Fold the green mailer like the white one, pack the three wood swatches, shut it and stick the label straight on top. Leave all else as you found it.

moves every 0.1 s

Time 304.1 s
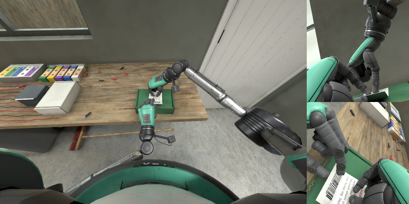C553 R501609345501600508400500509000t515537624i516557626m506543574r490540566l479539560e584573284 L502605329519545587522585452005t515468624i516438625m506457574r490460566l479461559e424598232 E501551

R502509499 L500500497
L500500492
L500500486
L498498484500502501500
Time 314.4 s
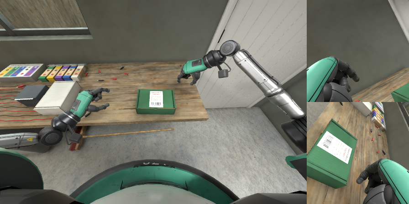C553 R542591352500599514402498518032t515514624i515579625m506544575r490541566l479539560e606563273 L448588323548560563489576436032t515486624i515421625m506457574r490460566l479461559e373520241 E501551

hold
hold
hold
hold
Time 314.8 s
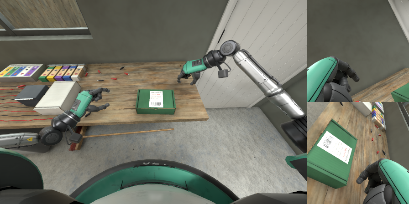C553 R542591352500599514402498518032t515514624i515579625m506544575r490541566l479539560e606563273 L448588323548560563489576436032t515486624i515421625m506457574r490460566l479461559e373520241 E501551

hold
hold
hold
hold
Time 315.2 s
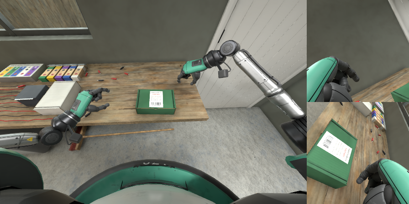C553 R542591352500599514402498518032t515514624i515579625m506544575r490541566l479539560e606563273 L448588323548560563489576436032t515486624i515421625m506457574r490460566l479461559e373520241 E501551

done
